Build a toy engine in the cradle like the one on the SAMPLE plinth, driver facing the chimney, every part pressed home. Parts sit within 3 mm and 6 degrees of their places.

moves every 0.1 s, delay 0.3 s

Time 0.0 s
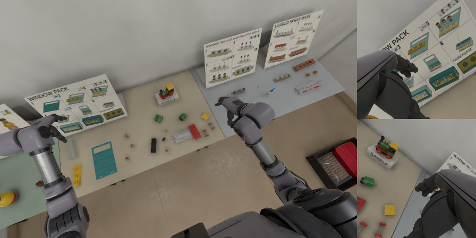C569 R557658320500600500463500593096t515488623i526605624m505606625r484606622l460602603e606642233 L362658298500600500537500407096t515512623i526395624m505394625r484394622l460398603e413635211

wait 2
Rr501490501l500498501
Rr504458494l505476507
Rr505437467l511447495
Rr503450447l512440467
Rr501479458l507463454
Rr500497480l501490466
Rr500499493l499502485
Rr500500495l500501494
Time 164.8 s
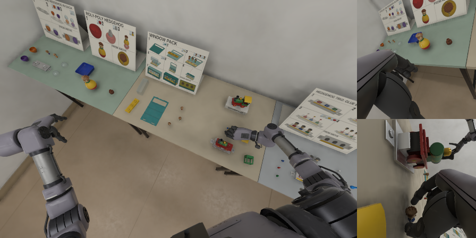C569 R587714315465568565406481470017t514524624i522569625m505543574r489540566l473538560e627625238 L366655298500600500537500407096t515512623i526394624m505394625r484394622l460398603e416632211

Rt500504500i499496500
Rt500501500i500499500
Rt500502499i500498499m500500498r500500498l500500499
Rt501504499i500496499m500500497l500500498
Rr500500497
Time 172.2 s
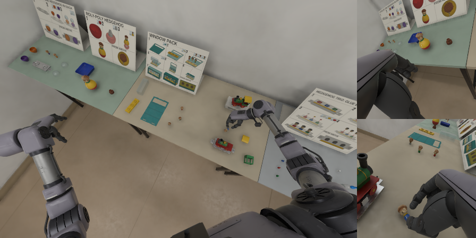C569 R587706319487592463410504543004t515533624i522561625m505544570r489541562l473538557e617629255 L366655298500600500537500407096t515512623i526394624m505394625r484394622l460398603e416632211

Rt500505500i500494500
R500500500500500500500t499505500i499494500
Ri500495500
Rt500505500i500494499
Rt501501499i500497499
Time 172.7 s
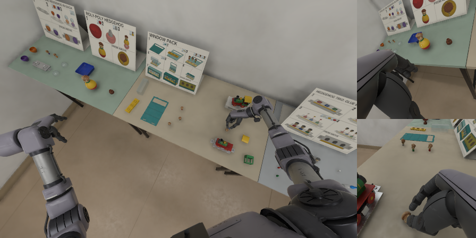C569 R587708320479584450413508549000t515536624i521557626m505543574r489540566l473538560e611630263 L366655298500600500537500407096t515512623i526394624m505394625r484394622l460398603e416632211

Rt501503499i500496499m500500498r500500499l500500499
Rt501503499i500496499m500500497r500500498l500500498
Rt500504499m500500497r500500497
Rm500500498l500500498
Rr500501498
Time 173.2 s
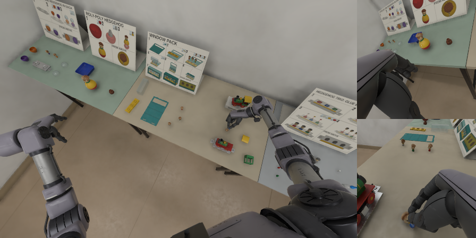C569 R586708320479584450413508549000t515540624i521551626m505544573r489540566l473538559e611630263 L366655298500600500537500407096t515512623i526394624m505394625r484394622l460398603e416632211

Rm500500499
hold
Rl500501500
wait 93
R500496498506504498500t501503499
R500493496513509495500t500498500i500502500m500500501r500500501
R500494492517513492500t500489501i501512501m500500502r500499502l500499502
R498495492519514491500t500482500i502522501m500500504r500499504l500499503
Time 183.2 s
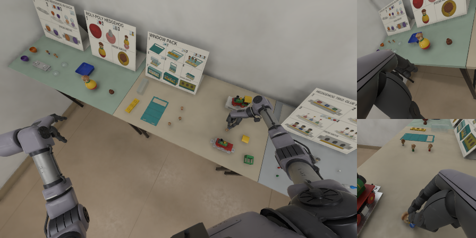C569 R586708320479585451414507550000t515540624i521551626m505544570r489541562l473538557e611630263 L366655298500600500537500407096t515512623i526394624m505394625r484394622l460398603e416632211

R496496493520515490500t501484500i502518500
R495497493520515488500
R495497493520515488500t500496500
R494498494520515487500
R494499494519515485500
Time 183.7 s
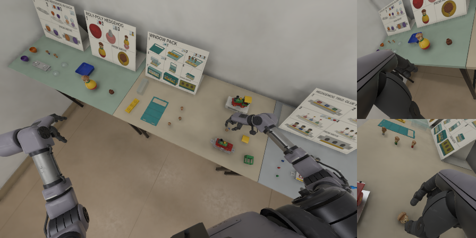C569 R586705318487598486429501571019t515523624i523570626m505543574r489540566l473537560e627625240 L366655298501600500537500407096t515512623i526394624m505394625r484394622l460398603e416632211

R494499495517515484500
R495499496515513485500
R496500496513512486500
R497501497508508491500
R498501499504503495500
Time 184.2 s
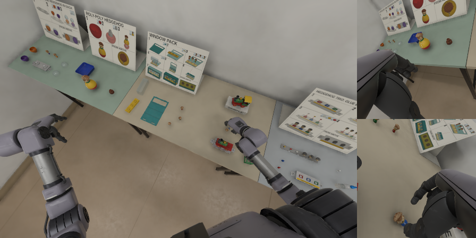C569 R585704317514597518450491586022t515521625i523572626m505544574r489540566l473538560e616634216 L366655298500600500537500407096t515512623i526394624m505394625r484394622l460398603e416632211

hold
R500500500
hold
hold
hold
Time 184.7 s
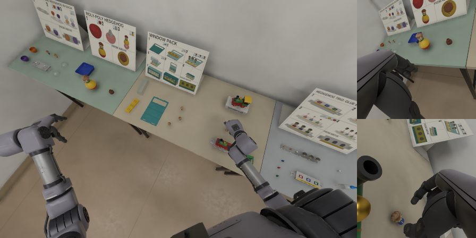C569 R584704316527593526457488589022t515521625i523572626m505544574r489540566l473538560e604639208 L366655298500600500537500407096t515512623i526394624m505394625r484394622l460398603e416632211

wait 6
R501508501500498500500
R501516501501496500500
R501517500
R500515499500499500500
R500512500
R500509501
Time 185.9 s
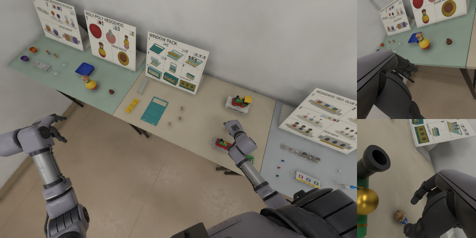C569 R585708316527592527454487588022t515521625i523572626m505544574r489540566l473538560e603640209 L366655298500600500537500407096t515512623i526394624m505394625r484394622l460398603e416632211

R500505500
hold
hold
hold
hold
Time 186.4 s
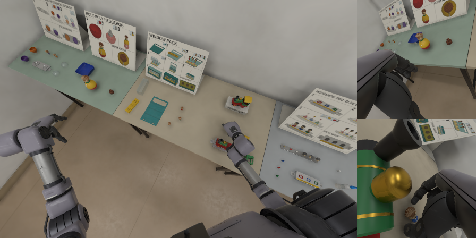C569 R585713316526592528453487588022t515521625i523572626m505544574r489540566l473538560e601641210 L366655298500600500537500407096t515512623i526394624m505394625r484394622l460398603e416632211

Rt501503500i500497500
Rt500506500i499494500
hold
Rt500505500i499494500
Rt500505500i499494500
Rt500505500i499494500
Rt500504500i499494500
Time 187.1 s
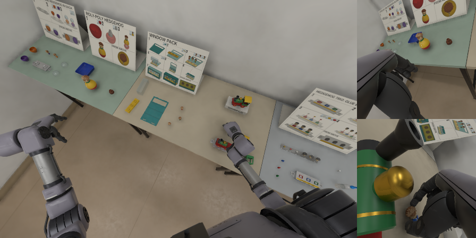C569 R585713316526592527453487588013t515527624i522566626m505544574r489540566l473538560e601641210 L366655298500600500537500407096t515512623i526394624m505394625r484394622l460398603e416632211

Rt500501499i500498499
Rt501503499i500496498m500500499r500500498l500500499
Rm500500497l500500498
Rt501503500i500497500r500500497
Rm500500498l500501498
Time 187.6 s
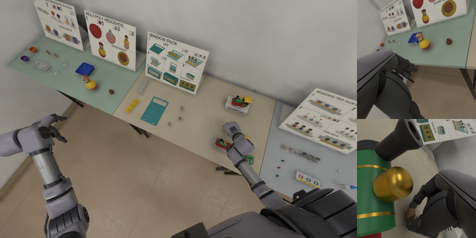C569 R585713316526592528453487588006t514530624i522560626m505544574r489540566l473538560e601641210 L366655298500600500537500407096t515512623i526394624m505394625r484394622l460398603e416632211

Rm500500499
Rt500503499i500497499m500500499r500501499
hold
hold
hold
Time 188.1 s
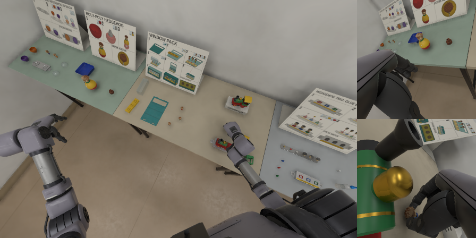C569 R585713316526592528453487588004t515532624i521558626m505544571r489540563l473538557e601641210 L366655298500600500537500407096t515512623i526394624m505394625r484394622l460398603e416632211

hold
hold
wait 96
R500498500
R500495500
R500491500
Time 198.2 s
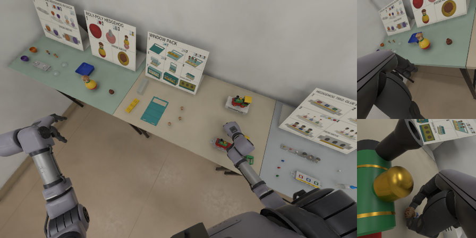C569 R585713316526592528453487588004t515532624i521558626m505544571r489541562l473538557e601641210 L366655298500600500537500407096t515512623i526394624m505394625r484394622l460398603e416632211

R501487501499500501500
R502485503492503507500
R503485505485505512500
R503489506481506515500
R503493505480506516500
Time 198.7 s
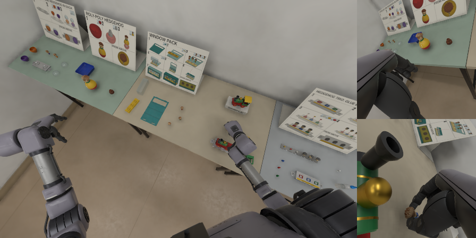C569 R585709316525594525454488588004t515532624i521558626m505544571r489541562l473538557e603640209 L366655298500600500537500407096t515512623i526394624m505394625r484394622l460398603e416632211

R503496504480506517500
R503498505480506517500
R504499505481507518500
R504500505482507518500
R504502504482507519500
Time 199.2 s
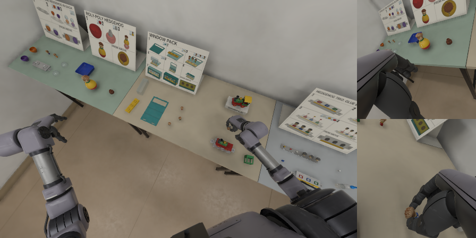C569 R585705317497599490465509593004t515532624i521558626m505544571r489541562l473538557e618634223 L366655298500600500537500407096t515512623i526394624m505394625r484394622l460398603e416632211

R504503504483506519500
R504504504483506519500
R504506504484507518500
R503508503485506517500
R502509502488505515500
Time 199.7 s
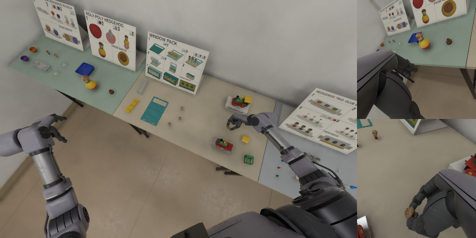C569 R586706318462584461469529591004t515532624i521558626m505544571r489541562l473538557e625627240 L366655298500600500537500407096t515512623i526394624m505394625r484394622l460398603e416632211

R501507502493503510500
R501505501497501504500
hold
hold
R500501499
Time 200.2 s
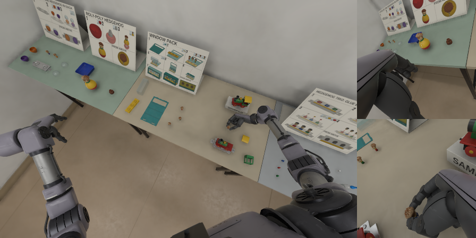C569 R586708319439561449468540586004t515532624i521558626m505544571r489541562l473538557e619629253 L366655298500600500537500407096t515512623i526394624m505394625r484394622l460398603e416632211

hold
hold
hold
hold
hold
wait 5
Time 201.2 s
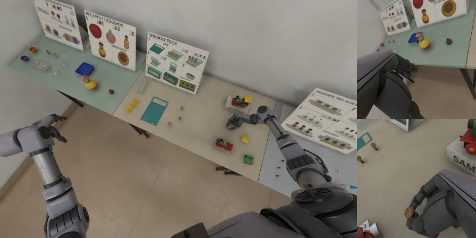C569 R586709319440561449468540586004t515532624i521558626m505544571r489541562l473538557e618629253 L366655298500600500537500407096t515512623i526394624m505394625r484394622l460398603e416632211

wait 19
R500502500500501502500
R500504500500501503500
R500505500500500503500
R500505501500500503500
R500504501
R500503500
R500502500
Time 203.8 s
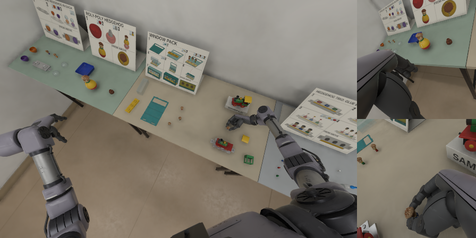C569 R586711319437559449467539586004t515532624i521558626m505544571r489541562l473538557e617630255 L366655298500600500537500407096t515512623i526394624m505394625r484394622l460398603e416632211

R500502500
hold
hold
hold
hold
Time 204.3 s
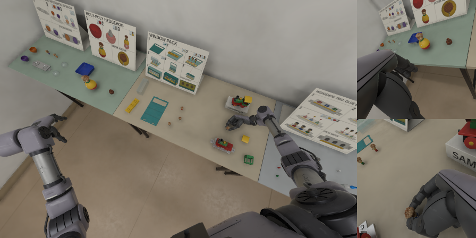C569 R586712319436558450467539586004t515532624i521558626m505544571r489541562l473538557e615630256 L366655298500600500537500407096t515512623i526394624m505394625r484394622l460398603e416632211

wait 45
R500501500
hold
hold
hold
hold
hold
hold
hold
hold
hold
hold
Ri500497499
Rt501501500i500498500
Rt500499500i500501500
hold
Rt500499500i500501500
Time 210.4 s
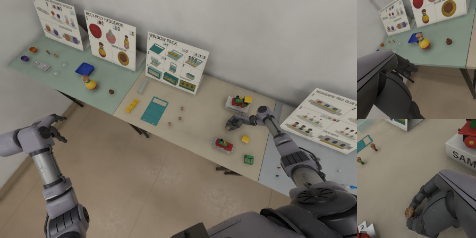C569 R586712319436558450467539586004t515532624i521558625m505544571r489541562l473538557e615630257 L366655298500600500537500407096t515512623i526394624m505394625r484394622l460398603e416632211

Rt500499500i500501500
Rt500498500i500502500
Rt500495500i501507500m500500501r500500501l500500501
Rt500492500i501510500m500500502r500499502l500499502
Rt500492500i501510500m500500503r500499503
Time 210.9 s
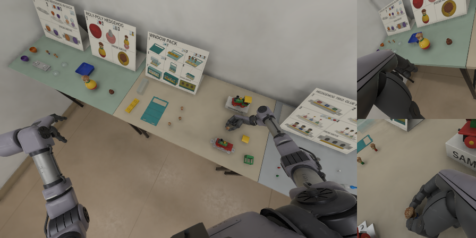C569 R586712319436558450467539586007t515530624i522560626m505544571r489541562l473538557e615630257 L366655298500600500537500407096t515512623i526394624m505394625r484394622l460398603e416632211

hold
Rt500498500l500500501
Rm500500501r500500501
R500496500
R500490500
R501485500
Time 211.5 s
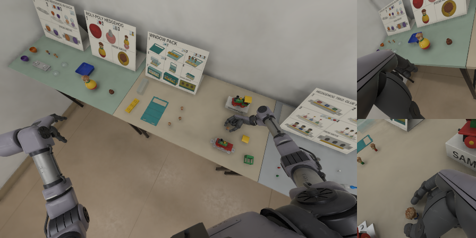C569 R586712319436558450467539586022t514521624i523572626m505544573r489540565l473538559e615630257 L366655298500600500537500407096t515512623i526394624m505394625r484394622l460398603e416632211

R501482500
R501483499504501494500
R499486498510503485500
R497490495514505480500
R495492495516506478500
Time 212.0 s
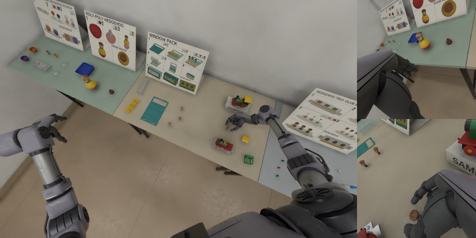C569 R586707319436558450467539586022t514521624i523572626m505544574r489540566l473538559e620628254 L366655298500600500537500407096t515512623i526394624m505394625r484394622l460398603e416632211

R495494497516506478500
R494495498515506478500
R495497498514506478500
R496498498514506476500
R496500497513506476500
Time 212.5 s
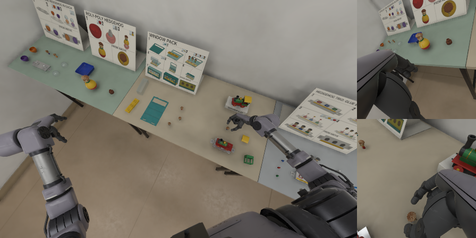C569 R586702319460587472486524596022t514521624i523572626m505544574r489540566l473538559e629624235 L366655298501600500537500407096t515512623i526394624m505394625r484394622l460398603e416632211

R496501497513506476500
R496501498511505476500
R496502498509505478500
R497502499506504484500
R498502499503502491500
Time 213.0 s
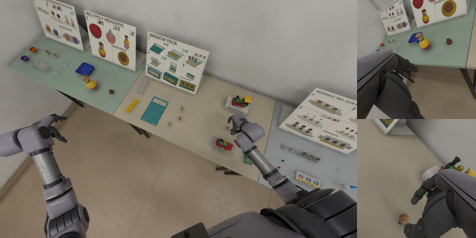C569 R586701318498600499503501600022t514521624i523572626m505544574r489540566l473538559e611638218 L366655298500600500537500407096t515512623i526394624m505394625r484394622l460398603e416632211

R500501500501501496500
hold
hold
hold
hold
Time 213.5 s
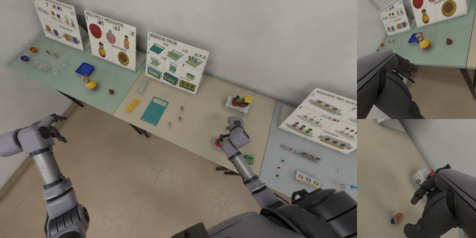C569 R585701318523597508507490599022t514521624i523572626m505544574r489540566l473538559e595644213 L366655298500600500537500407096t515512623i526394624m505394625r484394622l460398603e416632211

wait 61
R500509500501502500500
R500517499501505499500
R499518499
R499516500
R500513500
